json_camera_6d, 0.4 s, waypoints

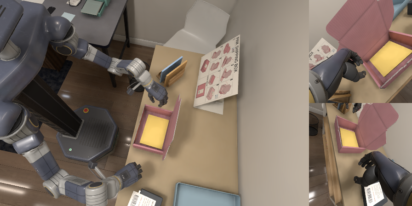R -119 315 770, -7 42 91, 80 -51 30, 42, tips 15 19 124, 21 75 125, 4 76 125, -13 75 122, -28 78 110. L 11 -2 908, 1 46 89, -87 -43 23, 25, tips 15 -27 124, 21 -67 125, 4 -68 125, -13 -68 122, -27 -70 109. Base. Camera 1753, 7 -42 -91
{"right": {"position": [-0.119, 0.315, 0.770], "rotation": [-0.589, -0.750, 0.300, 0.805, -0.513, 0.300], "gripper": 0.042, "thumb": [0.015, 0.019, 0.124], "index": [0.021, 0.075, 0.125], "middle": [0.004, 0.076, 0.125], "ring": [-0.013, 0.075, 0.122], "little": [-0.028, 0.078, 0.110]}, "left": {"position": [0.011, -0.002, 0.908], "rotation": [-0.484, 0.779, -0.399, -0.875, -0.427, 0.228], "gripper": 0.025, "thumb": [0.015, -0.027, 0.124], "index": [0.021, -0.067, 0.125], "middle": [0.004, -0.068, 0.125], "ring": [-0.013, -0.068, 0.122], "little": [-0.027, -0.070, 0.109]}, "base": [0.000, 0.000, 0.000]}

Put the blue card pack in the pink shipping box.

{"right": {"position": [-0.119, 0.315, 0.770], "rotation": [-0.589, -0.750, 0.300, 0.805, -0.512, 0.300], "gripper": 0.042, "thumb": [0.015, 0.018, 0.125], "index": [0.021, 0.075, 0.125], "middle": [0.004, 0.075, 0.125], "ring": [-0.013, 0.075, 0.122], "little": [-0.027, 0.078, 0.110]}, "left": {"position": [0.065, -0.152, 0.945], "rotation": [-0.684, 0.643, -0.344, -0.729, -0.591, 0.345], "gripper": 0.026, "thumb": [0.015, -0.026, 0.124], "index": [0.021, -0.068, 0.125], "middle": [0.004, -0.067, 0.126], "ring": [-0.013, -0.068, 0.122], "little": [-0.027, -0.069, 0.109]}, "base": [0.000, 0.000, 0.000]}
